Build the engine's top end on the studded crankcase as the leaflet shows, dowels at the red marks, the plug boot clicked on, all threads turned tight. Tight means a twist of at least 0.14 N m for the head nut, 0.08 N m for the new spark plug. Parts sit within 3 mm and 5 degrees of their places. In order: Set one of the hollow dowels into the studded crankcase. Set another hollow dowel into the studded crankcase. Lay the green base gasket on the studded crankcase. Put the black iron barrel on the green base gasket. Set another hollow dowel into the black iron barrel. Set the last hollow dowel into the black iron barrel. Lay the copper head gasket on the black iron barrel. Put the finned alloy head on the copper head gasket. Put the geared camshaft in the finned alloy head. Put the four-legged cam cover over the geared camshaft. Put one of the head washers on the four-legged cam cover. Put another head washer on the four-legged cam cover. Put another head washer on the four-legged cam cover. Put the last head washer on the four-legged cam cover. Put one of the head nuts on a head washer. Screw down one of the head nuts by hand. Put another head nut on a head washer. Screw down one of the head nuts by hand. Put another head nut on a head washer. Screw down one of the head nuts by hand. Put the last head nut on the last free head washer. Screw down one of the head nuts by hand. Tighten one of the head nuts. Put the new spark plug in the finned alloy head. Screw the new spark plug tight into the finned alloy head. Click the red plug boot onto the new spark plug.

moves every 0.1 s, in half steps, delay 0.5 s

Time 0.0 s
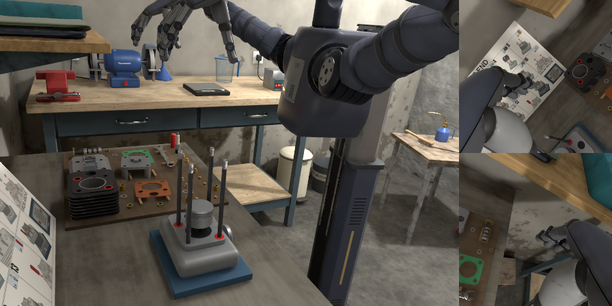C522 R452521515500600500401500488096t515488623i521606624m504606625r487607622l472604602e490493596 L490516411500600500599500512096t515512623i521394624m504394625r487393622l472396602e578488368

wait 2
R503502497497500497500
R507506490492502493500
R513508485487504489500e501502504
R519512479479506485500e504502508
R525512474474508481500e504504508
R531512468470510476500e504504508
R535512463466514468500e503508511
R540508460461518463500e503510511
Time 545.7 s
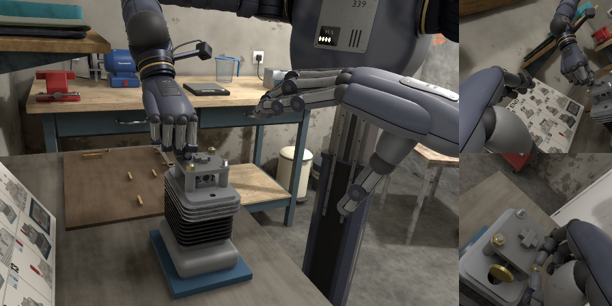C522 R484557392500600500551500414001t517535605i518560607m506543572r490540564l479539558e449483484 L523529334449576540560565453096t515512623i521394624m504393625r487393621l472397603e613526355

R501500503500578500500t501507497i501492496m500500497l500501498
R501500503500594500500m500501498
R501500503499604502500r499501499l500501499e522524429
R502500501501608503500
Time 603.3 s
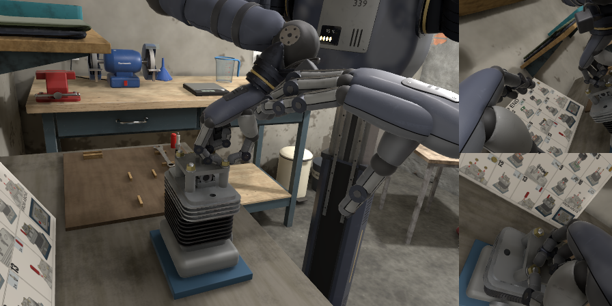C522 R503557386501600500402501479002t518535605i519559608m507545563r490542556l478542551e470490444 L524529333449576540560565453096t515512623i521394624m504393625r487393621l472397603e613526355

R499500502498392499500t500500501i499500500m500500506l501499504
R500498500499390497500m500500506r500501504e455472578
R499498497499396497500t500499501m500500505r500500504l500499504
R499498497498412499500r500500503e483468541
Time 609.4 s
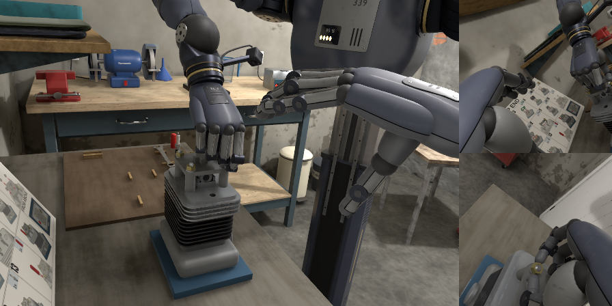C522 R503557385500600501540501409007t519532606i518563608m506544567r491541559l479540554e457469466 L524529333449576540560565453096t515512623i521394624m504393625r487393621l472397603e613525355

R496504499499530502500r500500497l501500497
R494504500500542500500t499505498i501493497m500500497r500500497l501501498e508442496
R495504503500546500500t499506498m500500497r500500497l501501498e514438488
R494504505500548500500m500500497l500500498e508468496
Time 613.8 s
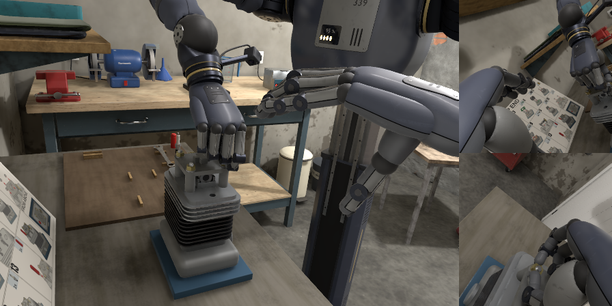C522 R503557385500600501540501408001t518536605i518561608m506543567r490540559l479540554e456472467 L524529333449576540560565453096t515512623i521394624m504393625r487393621l472397603e613525355

R497502503502606501500m500501499r500501499
R497502503500610500500r499501499e545524424
R499502502499608502500
R497502501501602503500e553528431
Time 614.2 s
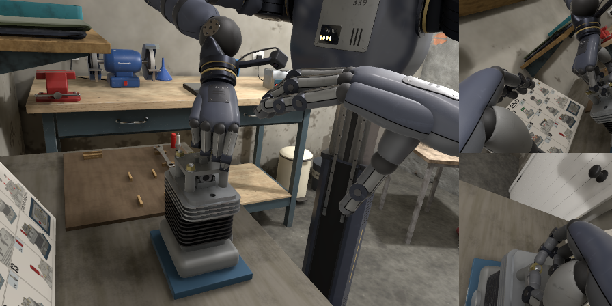C522 R503557385501600500495500400001t519537605i518561608m506544564r490541557l479541552e454480469 L524529333449576540560565453096t515512623i521394624m504393625r487393621l472397603e613525355

R497502501502586501500t500504498i500497498
R497500503502564501500t500501500i500499500
R495500503502540501500t501500500i500502500
R495502503500518500500t501498501i500503500
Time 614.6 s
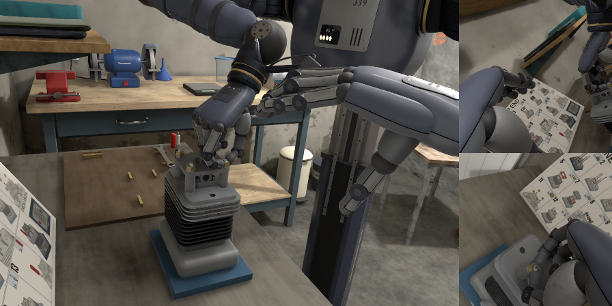C522 R503557386501600500426500432001t519536605i518560607m506545563r490542556l478542551e460486456 L524529333449576540560565453096t515512623i521394624m504393625r487393621l472397603e613525355

R496502505500506500500t500498500i499504500
Rt500498500
Ri498504501
Ri498505501
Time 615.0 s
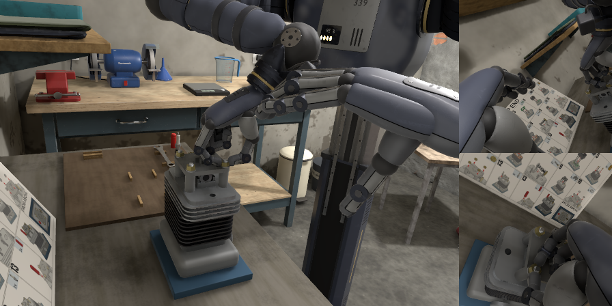C522 R503557386500600500402500480002t519535605i518559607m506545563r489542556l478542551e470492444 L524529333449576540560565453096t515512623i521394624m504393625r487393621l472397603e613525355

Ri498506502
Ri498506502
R494500506i498507502
hold
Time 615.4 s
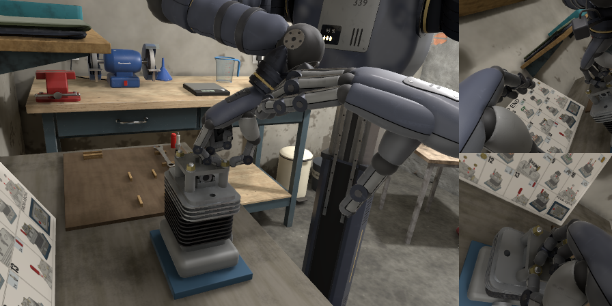C522 R503557385500600500401500488005t519532606i519560606m506545563r489542556l478542551e472493443 L524529333449576540560565453096t515512623i521394624m504393625r487393621l472397603e613525355

Ri498507502
Ri498507502
Ri498507502
R493502508501494498500t500501500
R493502508501480498500e483486516
R491502508501460498500e476480524
R494502506501434498500i499503501e460474542
R497502503499412497500i499501501e450470558
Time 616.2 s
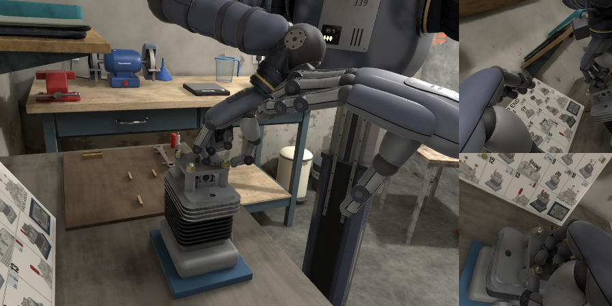C522 R504557385499600500401499488006t519532605i518562607m506545563r489542556l478542551e472493443 L524529333449576540560565453096t515512623i521394624m504393625r487393621l472397603e613525355

R497502501501398498500t500501499i499499501
R499502497501392498500i499498501e449472576
R501502498501388498500
R502502501501392498500i500498501
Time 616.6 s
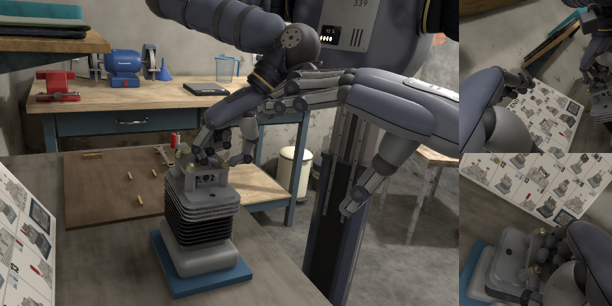C522 R503557386499600500404499472008t519533606i517566608m506545563r489542556l478542551e469491445 L524529333449576540560565453096t515512623i521394624m504393625r487393621l472397603e613525355

R504502501499406497500e479474548
R504502501499418497500i500498500e496452520
R504502501501426498500
R504502501499438497500i500497499e511454493
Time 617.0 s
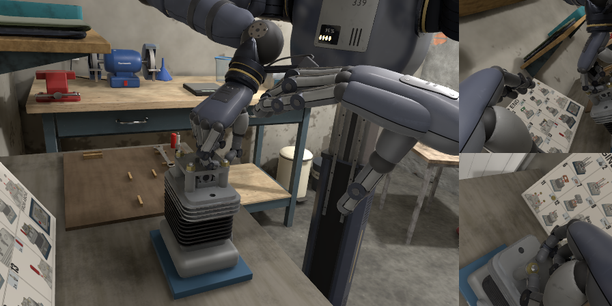C522 R502557386500600501445500417007t519533605i517566608m506545563r489542556l478542551e459484459 L523529334449576540560565453096t515512623i521394624m504393625r487393621l472397603e613525355

R501498498496450499500i500497499
R499496497498454499500i500497499e491528508
R501498498499454497500t499500502i500499500m500499511r501498510l501497508
R500500500499458497500t499501501i501497499r501498509
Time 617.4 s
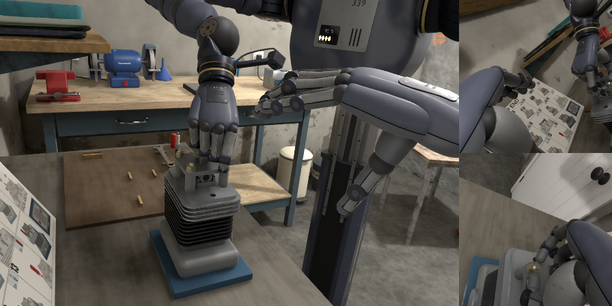C522 R502557385500600501512501401007t519534605i517565608m506545563r489542556l478542551e454477468 L523529334449576540560565453096t515512623i521394624m504393625r487393621l472397603e613525355

R500500500498474499500t499503499i501496498m500499506r500499505l501499505
R498500499500506500500m500500499r500501499l500501499
R496500499499532502500t498504499i500495498m500500497r500500497l500500497
R496502501499542502500t499503499m500500497r500500497l500500498
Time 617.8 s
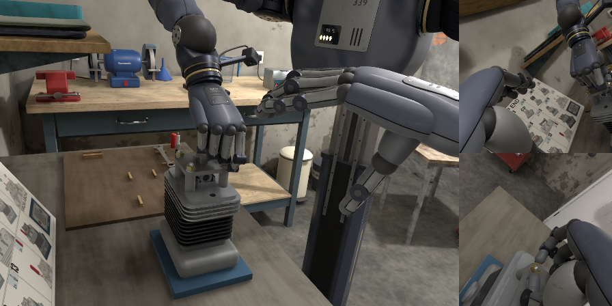C522 R503557385499600500547501412005t519534605i518563608m506545563r489542556l478542551e455474468 L524529333449576540560565453096t515512623i521394624m504393625r487393621l472397603e613525355

R497500503500546500500t500504499i501495498m500500497r500500497l500500498e508462496
R497500503500546500500i501494498m500500497l501501498
R497502503500552500500t500505498i501493497m500500497r500501498l501501498
R497502503500564500500t500505498i501492497m500500497r500501498l500501498
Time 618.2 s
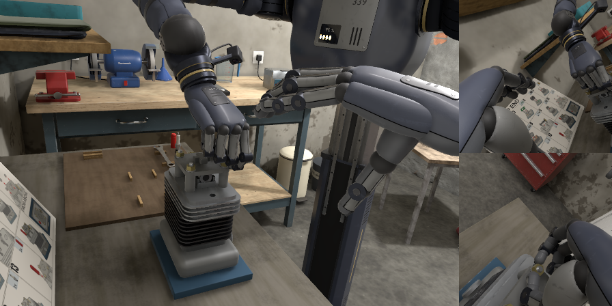C522 R503557385501600501563500422003t519535605i518562607m507543572r490541563l479540558e454480469 L524529334449576540560565453096t515512623i521394624m504393625r487393621l472397603e613525355

R497500503500572500500t500506497i501492496r499501498
R496500505499580502500m500501498r499501498l500501498e507532477
R499502504499596502500m500501498
R499502504500606500500r500501498e535524434
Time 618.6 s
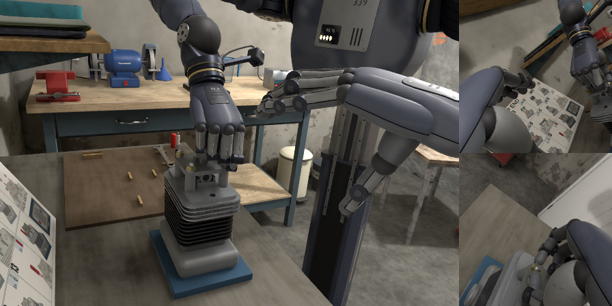C522 R503557385500600501534501406001t518536605i518561607m507543568r490541560l479540555e455473468 L524529333449576540560565453096t515512623i521394624m504393625r487393621l472397603e613525355

R499500504500608500500
R499500502501606503500
R497500501502600501500i501493497m500501499l500500499e555528431
R497500503502582501500t500503499i500497499
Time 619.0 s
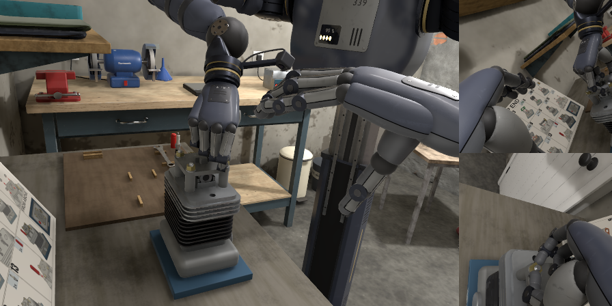C522 R503557385500600500483501402000t518537605i518561608m507544565r490542558l478541552e455479466 L524529333449576540560565453096t515512623i521394624m504393625r487393621l472397603e613525355

R497500503502558501500t500501500i500501500m500500501l500500501
Rt500499500i500502500m500499501l500500501
R495502503500490500500t500498500i499504500
R494502505500456500500i499503500
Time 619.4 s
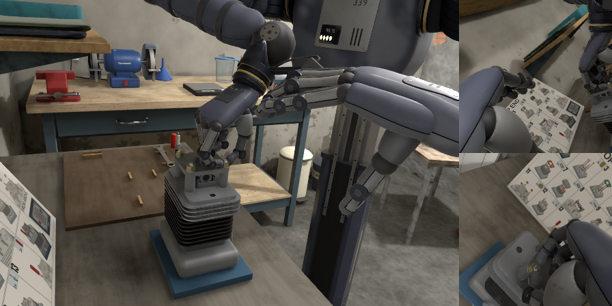C522 R503557386500600500417500444001t518536605i518560607m507544563r490543556l479542551e464486451 L524529333449576540560565453096t515512623i521394624m504393625r487393621l472397603e613525355

R495500503500428500500e460474542
R497500501500408500500e450464558
R498500499499394497500
R498500499499388497500e447476582
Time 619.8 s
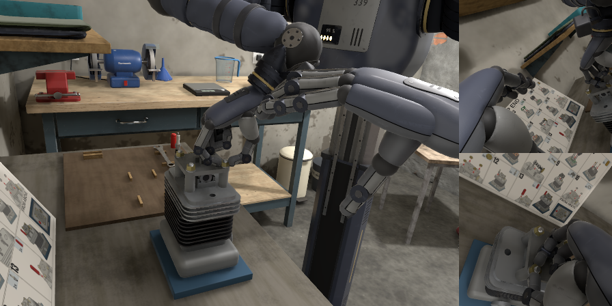C522 R503557386500600500401500484003t518535606i518560607m507545563r490543556l478542551e471490443 L524529333449576540560565453096t515512623i521394624m504393625r487393621l472397603e613525355

R497500501498386499500t500500499e457472577
R499500502498396499500
R502500501501412498500
R504502499501422498500e500450513
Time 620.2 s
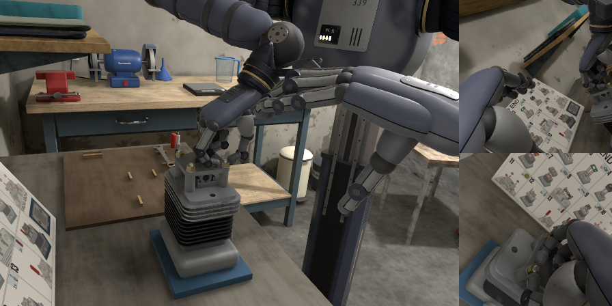C522 R503557386500600501419500441005t519533605i518562607m507544563r490543556l478542552e464485451 L524529334449576540560565453096t515512623i521394624m504393625r487393621l472397603e613525355

R504500499499430497500
R503500499498444499500t500500501i500500501
R501500498498454499500e503496497
R500500500498458499500e485544514
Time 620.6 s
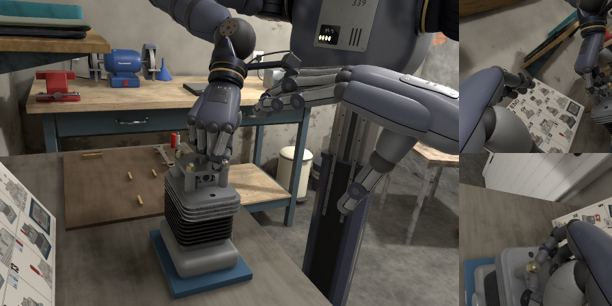C522 R502557386500600501486501401005t518533605i518562607m507544563r490543556l478542552e455479466 L523529334449576540560565453096t515512623i521394624m504393625r487393621l472397603e613525355

R500500500499458497500t499503501i500501501m500499511r500497510l501497508e479570521
R497498501501458498500t499501500i500498499m500499510
R500498500500464500500t500504499i501495498m500500506r500499506l501499504
R499500497497490501500t499506497i501491496m500500497r500501498l501501498
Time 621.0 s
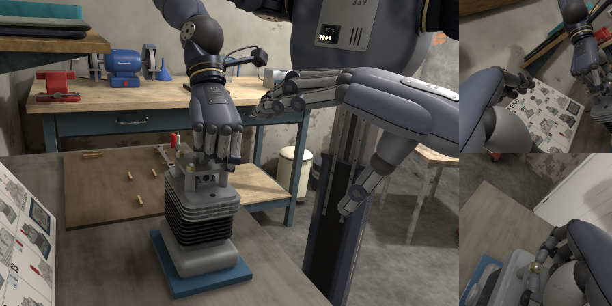C522 R502557385500600501532501405006t518533605i518563607m507544563r490543556l478542552e457469466 L524529333449576540560565453096t515512623i521394624m504393625r487393621l472397603e613525355

R497500497499518502500t498507497m500500497r500500497
R494500498500536500500i501493496m500500497r500500497l501500498e508444494
R494500500500544500500t499506497i501493497m500500497r500500497l500500498
R494500500499546502500m500500497l500500498e511456493
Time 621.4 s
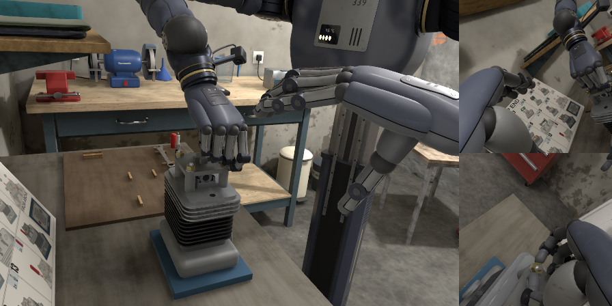C522 R503557385501600501563500422004t519534606i518564608m507543572r490540563l479539558e454480469 L523529334449576540560565453096t515512623i521394624m504393625r487393621l472397603e613525355

R495502503500550500500m500500497r500501497l500500498e495508509
R495502503500558500500m500500497r500501497l500501498e484556518
R493502502500564500500e485578514
R491500503499574502500
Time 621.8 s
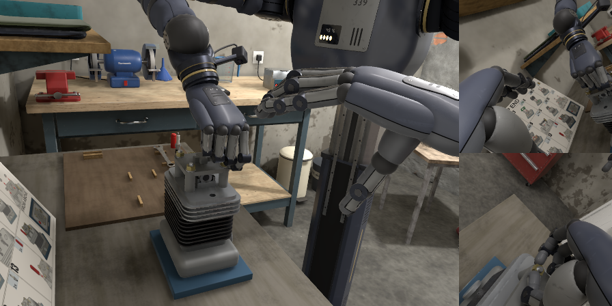C522 R503557385500600501557500418001t519536605i518561607m507543569r490540562l479540556e454477468 L524529334449576540560565453096t515512623i521394624m504393625r487393621l472397603e613525355

R491500503499586502500t501506497m500501499r500501499l500501499
R493500502499590502500
R497500501497586501500t500506497m500501499
R499500502497570501500t500503499i501497499
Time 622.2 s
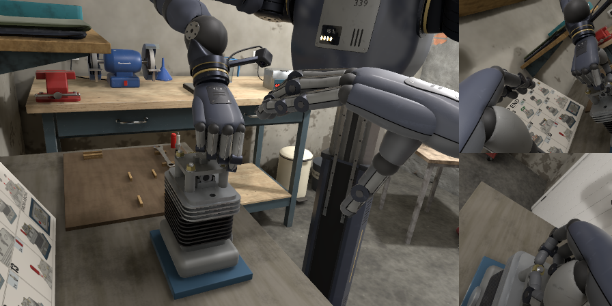C522 R504557385500600501529501404001t518536605i518561607m507543566r490541559l479540553e454477469 L524529333449576540560565453096t515512623i521394624m504393625r487393621l472397603e613525355

R498500499499550502500t501500500i500501500m500499501r500499500l500499501
R498500499501528503500t500498500i499502500m500499501e517500474
Rt500497500i499504500
R498500499500502500500
